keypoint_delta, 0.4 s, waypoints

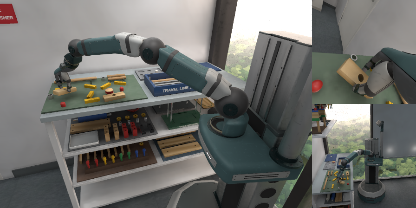R -456 397 867, -3 100 -6, -89 0 45, 23, tips 15 19 125, 15 70 125, 6 44 63. Base. Camera 460, 0 49 87, 100 -1 0

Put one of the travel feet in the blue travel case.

R623457528496500508525502497t502509499i501492498m500501500 B500500500
